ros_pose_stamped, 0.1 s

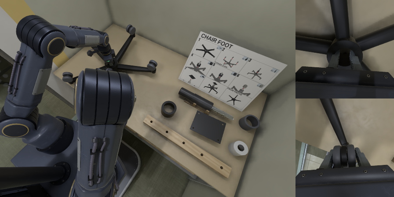R 368 61 98, 10 9 -99, 45 -89 -4, 54. L 570 253 62, 10 9 -99, 64 76 13, 27. Base. Camera 221 -301 743, 36 27 -89, 57 -82 -2
right_pose: {position: {x: 0.3678, y: 0.0615, z: 0.0977}, orientation: {x: -0.971, y: -0.228, z: -0.060, w: 0.034}}
right_gripper: {position: 0.0537}
left_pose: {position: {x: 0.5701, y: 0.2532, z: 0.0620}, orientation: {x: 0.344, y: 0.937, z: 0.061, w: 0.031}}
left_gripper: {position: 0.0266}
base: {forward: 0.0000, left: 0.0000, turn_left: 0.000}

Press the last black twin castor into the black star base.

right_pose: {position: {x: 0.3677, y: 0.0611, z: 0.0983}, orientation: {x: -0.971, y: -0.228, z: -0.060, w: 0.035}}
right_gripper: {position: 0.0441}
left_pose: {position: {x: 0.5701, y: 0.2532, z: 0.0680}, orientation: {x: 0.344, y: 0.936, z: 0.067, w: 0.034}}
left_gripper: {position: 0.0348}
base: {forward: 0.0000, left: 0.0001, turn_left: 0.000}
